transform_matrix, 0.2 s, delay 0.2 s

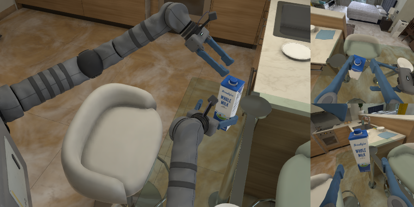R 765 47 155, 79 46 -41, 50 -86 0, 124. L 822 116 293, 53 -63 -57, -76 -66 2, 53. Camera 269 -508 888, 30 65 -70, 91 -41 1
right matrix: 0.359 0.502 0.787 0.765 0.207 -0.865 0.458 0.047 0.910 -0.001 -0.414 0.155; gripper: 0.124
left matrix: 0.382 -0.755 0.532 0.822 -0.421 -0.655 -0.627 0.116 0.823 0.016 -0.568 0.293; gripper: 0.053

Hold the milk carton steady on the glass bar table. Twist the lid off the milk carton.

right matrix: 0.357 0.483 0.800 0.776 0.200 -0.876 0.439 0.052 0.912 0.003 -0.409 0.147
left matrix: 0.385 -0.741 0.550 0.836 -0.425 -0.671 -0.607 0.112 0.819 0.000 -0.574 0.291
